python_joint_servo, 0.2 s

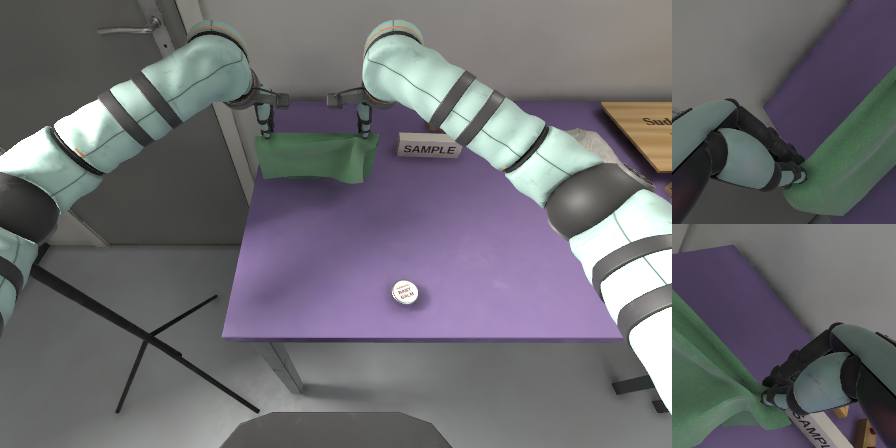R joints 79 29 -48 77 71 -99 81, 646 -56 144, 0 0 -100, 100 5 0, 0, tips 14 33 105, 19 42 106, 7 42 106. L joints 76 42 -49 84 75 -93 76, 647 132 144, 0 0 -100, -100 6 -1, 0, tips 13 -32 106, 18 -42 105, 4 -40 106. Torso joints 221. Base. Head 0 45. Camera 154 0 515, 59 0 -81, 0 -100 0
right.servo_j([1.370, 0.511, -0.832, 1.344, 1.233, -1.725, 1.411])
right.gripper.move(0.000)
right.move_thumb(0.014, 0.033, 0.105)
right.move_index(0.019, 0.042, 0.106)
right.move_middle(0.007, 0.042, 0.106)
left.servo_j([1.319, 0.729, -0.854, 1.458, 1.309, -1.618, 1.319])
left.gripper.move(0.000)
left.move_thumb(0.013, -0.032, 0.106)
left.move_index(0.018, -0.042, 0.105)
left.move_middle(0.004, -0.040, 0.106)
torso.move(0.221)
base.move(0.000, 0.000, 0.000)
head.move(0.000, 0.786)

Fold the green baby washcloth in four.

right.servo_j([1.333, 0.555, -0.833, 1.514, 1.283, -1.839, 1.546])
right.move_thumb(0.017, 0.063, 0.090)
right.move_index(0.014, 0.022, 0.095)
right.move_middle(0.004, 0.032, 0.100)
left.servo_j([1.287, 0.786, -0.856, 1.617, 1.348, -1.698, 1.439])
left.move_thumb(0.016, -0.063, 0.091)
left.move_index(0.015, -0.022, 0.095)
left.move_middle(0.004, -0.029, 0.100)
head.move(0.001, 0.785)
